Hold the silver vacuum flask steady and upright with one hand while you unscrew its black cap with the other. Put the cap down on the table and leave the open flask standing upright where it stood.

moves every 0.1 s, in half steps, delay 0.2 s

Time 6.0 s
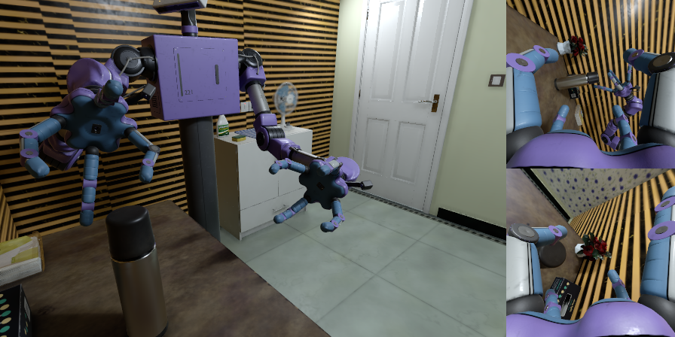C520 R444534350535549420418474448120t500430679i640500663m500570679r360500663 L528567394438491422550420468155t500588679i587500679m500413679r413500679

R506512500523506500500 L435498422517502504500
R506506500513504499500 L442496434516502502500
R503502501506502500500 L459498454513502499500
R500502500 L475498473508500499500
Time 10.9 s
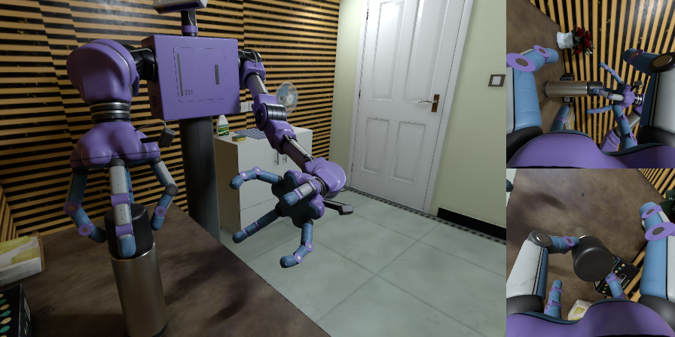C520 R449559355510597476408500460065t500458678i616500677m500543678r384500677 L507567369434500425553429454155t500588679i587500679m500413679r413500679

R566448500
R586452501
R596456499
R598458498500500500500
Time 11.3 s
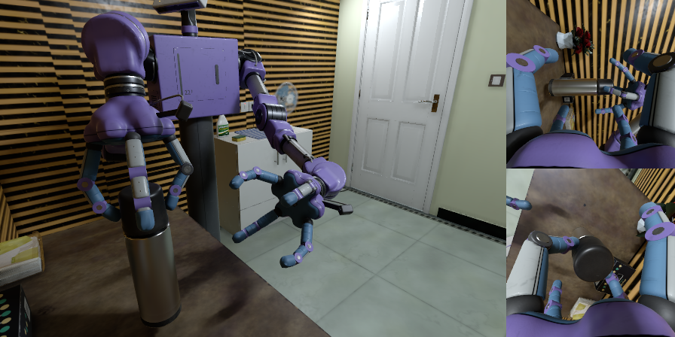C520 R460550355510597476408500460065t500458678i616500677m500543678r384500677 L507567369434500425553429454155t500588679i587500679m500413679r413500679

R598458498
R597458501
R597460506
R593464513
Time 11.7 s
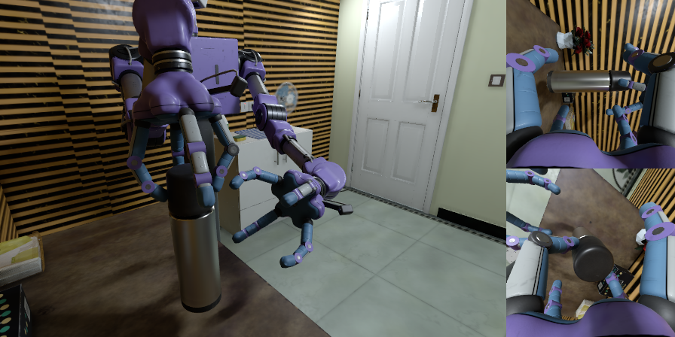C520 R480541355510597477408500460065t500458678i616500677m500543678r384500677 L507567369434500425553429454155t500588679i587500679m500413679r413500679

R580474529
R562488545 Lt500494500i495500500m500505500r505500500
R547496548
R537498541 Lt500498500i499500500m500501500r501500500
